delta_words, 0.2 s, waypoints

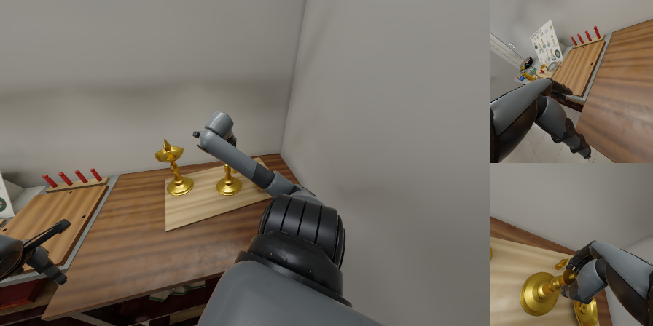R -81 422 590, 1 100 -3, 14 3 99, 30, tips 17 23 123, 26 70 125, 6 69 125, -14 42 56. L -496 460 164, 0 100 0, 91 0 -42, 96, tips 17 13 122, 29 -106 123, 6 -107 125, -18 -107 121. Base. Head -65 38. Camera 619, 0 61 79, 100 0 0

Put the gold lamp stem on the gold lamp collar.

R up 2 near 1 ccw 4 open 1t500499499i500501499m500502499r500500500 L near 1 tipaway 0 B500500500
